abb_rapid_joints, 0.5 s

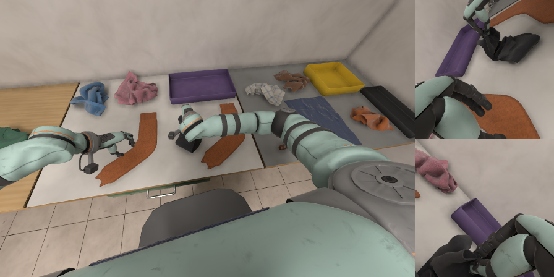R joints 55 31 -69 110 35 -108 120, 499 -41 913, 34 -2 -94, 94 -4 34, 0, tips 12 30 105, 18 41 105, 3 44 106. L joints 40 76 -50 129 75 -56 36, 395 203 931, 0 0 -100, -71 71 0, 35, tips 13 -15 104, 18 -63 106, 3 -64 105. Torso joints 285. Base. Head -15 55. Camera 105 -17 1397, 48 -15 -86, -26 -97 2
T_ROB_R: MoveAbsJ [55.4,31.2,-68.6,110.0,35.4,-107.9,120.4], vmax, fine, tool0;
T_ROB_R: g_MoveTo 0.0;
T_ROB_R: Set_thumb [12.4,30.1,104.9];
T_ROB_R: Set_index [18.4,41.2,105.3];
T_ROB_R: Set_middle [2.8,43.9,106.0];
T_ROB_L: MoveAbsJ [39.9,76.4,-50.0,129.4,75.3,-55.7,35.5], vmax, fine, tool0;
T_ROB_L: g_MoveTo 35.4;
T_ROB_L: Set_thumb [12.7,-15.3,104.4];
T_ROB_L: Set_index [17.5,-62.9,105.5];
T_ROB_L: Set_middle [3.4,-63.6,104.8];
Set_torso [284.8];
Set_base [0.0,0.0,0.0];
Set_head [-15.1,55.0];

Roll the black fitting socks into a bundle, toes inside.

T_ROB_R: MoveAbsJ [48.9,29.6,-75.3,116.6,23.6,-115.0,127.2], vmax, fine, tool0;
T_ROB_R: Set_thumb [19.1,71.8,78.3];
T_ROB_R: Set_index [13.0,12.4,86.3];
T_ROB_R: Set_middle [4.8,27.7,95.9];
T_ROB_L: MoveAbsJ [39.8,76.3,-50.1,129.2,75.2,-55.6,35.4], vmax, fine, tool0;
T_ROB_L: g_MoveTo 35.6;
T_ROB_L: Set_thumb [12.2,-14.8,104.5];
T_ROB_L: Set_index [17.5,-62.8,105.5];
Set_base [0.0,-0.1,0.0];
